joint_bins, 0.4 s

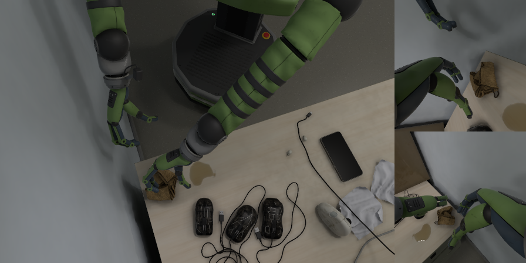R joints -14 49 1 87 -51 10 79, 766 27 173, 2 52 -85, 98 -20 -9, 73, tips 15 -4 144, 23 82 144, 6 84 144. L joints 7 57 13 77 -39 2 -44, 864 161 95, 49 22 -84, -50 86 -7, 78, tips 15 6 144, 23 -87 144, 6 -87 143. Torso joints 444. Camera 922 276 945, -27 -14 -95, -44 90 0

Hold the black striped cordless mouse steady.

90 179 66 90 162 83 163 157 128 130 129 128 128 128 128 129 128 174 156 199 80 132 196 65 168 128 128 128 128 128 128 128 128 128 128
